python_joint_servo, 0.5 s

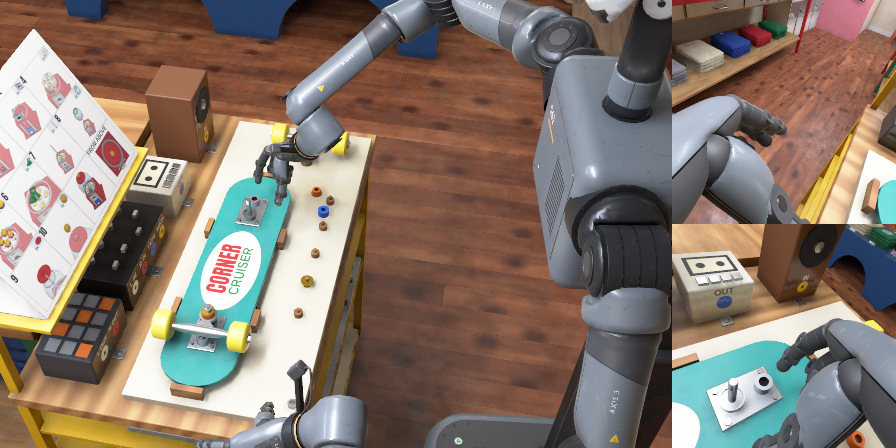R joints 63 68 -87 88 -133 54 -56, 607 -310 113, 23 25 -94, 49 -86 -11, 44, tips 17 5 123, 27 89 125, 6 44 75, -13 40 66. L joints -3 36 3 97 -136 45 -124, 590 289 165, 38 -61 -69, -76 -63 14, 96, tips 17 13 122, 29 -106 123, 6 -107 125, -18 -107 121. Torso joints 778. Camera 410 936 1313, 3 -69 -72, -100 -6 1
right.servo_j([1.094, 1.180, -1.518, 1.528, -2.326, 0.939, -0.979])
right.gripper.move(0.044)
right.move_thumb(0.017, 0.005, 0.123)
right.move_index(0.027, 0.089, 0.125)
right.move_middle(0.006, 0.044, 0.075)
right.move_ring(-0.013, 0.040, 0.066)
left.servo_j([-0.046, 0.628, 0.061, 1.690, -2.366, 0.786, -2.165])
left.gripper.move(0.096)
left.move_thumb(0.017, 0.013, 0.122)
left.move_index(0.029, -0.106, 0.123)
left.move_middle(0.006, -0.107, 0.125)
left.move_ring(-0.018, -0.107, 0.121)
torso.move(0.778)

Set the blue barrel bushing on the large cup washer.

right.servo_j([0.970, 1.372, -1.522, 1.839, -2.563, 0.951, -0.647])
right.gripper.move(0.025)
right.move_thumb(0.018, 0.021, 0.123)
right.move_index(0.026, 0.073, 0.124)
right.move_middle(0.006, 0.044, 0.074)
left.servo_j([-0.045, 0.628, 0.061, 1.690, -2.367, 0.786, -2.164])
